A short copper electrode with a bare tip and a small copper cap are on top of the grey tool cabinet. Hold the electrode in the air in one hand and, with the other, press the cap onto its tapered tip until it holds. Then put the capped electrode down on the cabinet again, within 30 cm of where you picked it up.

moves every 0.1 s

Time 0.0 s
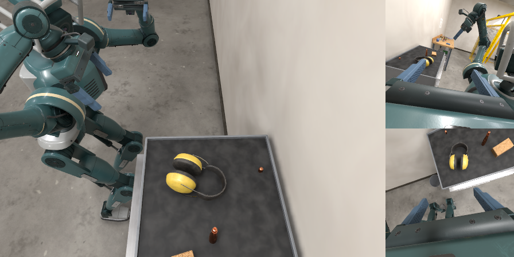C552 R445624377544590503496505400110e374621339 L446630472506507400400495493110e447698549

R500500500500500500460
R505504495500500500460
R512509487500500500460
R521516477499502498460
R529522469498505496460
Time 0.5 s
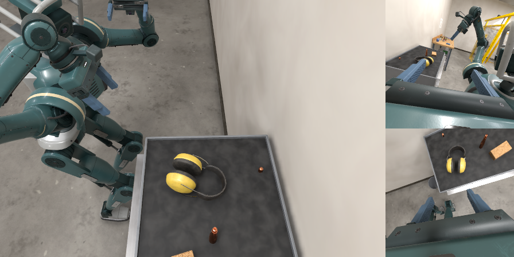C552 R451629371546589501494505400075e376623336 L446630472506507400400495493110e447698549

R533525465498506495466
R535526463498506494500
R535526463497506494500
R534526464497507494500
R534527464497507494500
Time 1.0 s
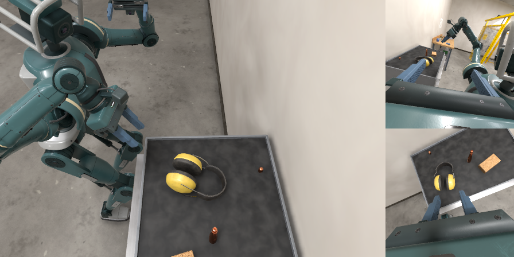C552 R469642352554584492483502402046e381633329 L446630472506507400400495493110e447698549

R534527465497506494500
R534527465497506494500
R534528465497507493500
R534529465498507493500e513520490
R534530466498507494500e514518492
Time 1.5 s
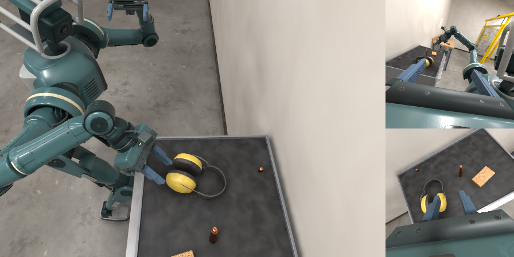C552 R487657334561577483472501404046e387642323 L446630472506507400400495493110e447698549

R534530466497507494500
R534531467497507494500
R532531470497506494500
R529531474498505494500
R524528479498504496500
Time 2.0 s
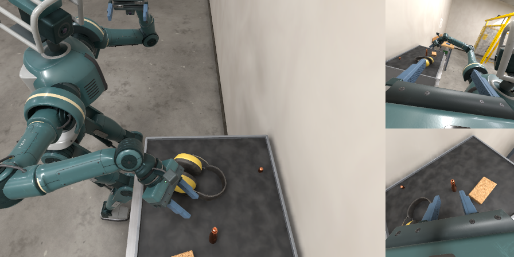C552 R504673319566570473462500407046e394648322 L446630472506507400400495493110e447698549

R519524484
R512517491
R507511495500500499500
R504506498
hold
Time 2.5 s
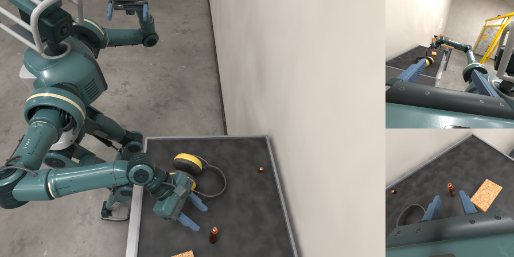C552 R509680315566569472461500408046e398648322 L446630472506507400400495493110e447698549

hold
hold
hold
R505505497
R511510494500500500490
R516515491
